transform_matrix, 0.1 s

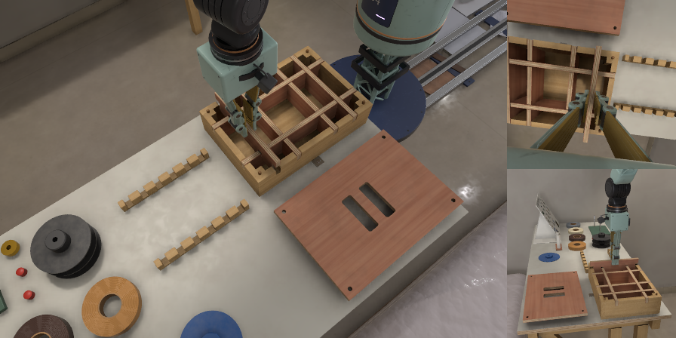R 752 176 935, 0 0 -100, 100 0 0, 11. Camera 997 595 1659, -24 -39 -89, -81 59 -4
matrix: -0.002 1.000 -0.002 0.752 1.000 0.002 0.001 0.176 0.001 -0.002 -1.000 0.935; gripper: 0.011

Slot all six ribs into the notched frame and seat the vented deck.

matrix: -0.002 1.000 0.001 0.751 1.000 0.002 0.001 0.176 0.001 0.001 -1.000 0.930; gripper: 0.000
